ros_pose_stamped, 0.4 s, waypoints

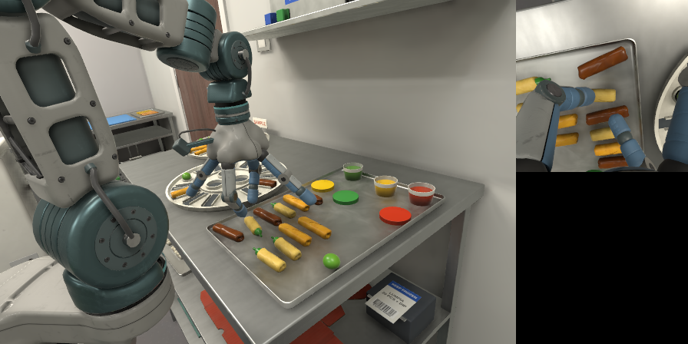R 421 -24 63, 0 1 -100, 83 56 1, 31, tips 0 -25 158, 124 0 138, 0 25 158, -124 0 138. Base. Camera 187 -472 320, 48 80 -37, 82 -56 -14
pose: {position: {x: 0.4212, y: -0.0243, z: 0.0631}, orientation: {x: -0.467, y: -0.884, z: -0.004, w: 0.003}}
gripper: {position: 0.0311}
thumb: {thumb_x: 0.0000, thumb_y: -0.0249, thumb_z: 0.1575}
index: {index_x: 0.1237, index_y: 0.0000, index_z: 0.1384}
middle: {middle_x: 0.0000, middle_y: 0.0252, middle_z: 0.1580}
ring: {ring_x: -0.1237, ring_y: 0.0000, ring_z: 0.1384}
base: {forward: 0.0000, left: 0.0000, turn_left: 0.000}

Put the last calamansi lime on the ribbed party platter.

pose: {position: {x: 0.4435, y: -0.1664, z: 0.0611}, orientation: {x: -0.655, y: -0.756, z: 0.001, w: 0.001}}
gripper: {position: 0.0310}
thumb: {thumb_x: 0.0000, thumb_y: -0.0244, thumb_z: 0.1575}
index: {index_x: 0.1237, index_y: 0.0000, index_z: 0.1382}
middle: {middle_x: 0.0000, middle_y: 0.0256, middle_z: 0.1580}
ring: {ring_x: -0.1235, ring_y: 0.0000, ring_z: 0.1383}
base: {forward: 0.0001, left: 0.0000, turn_left: 0.000}
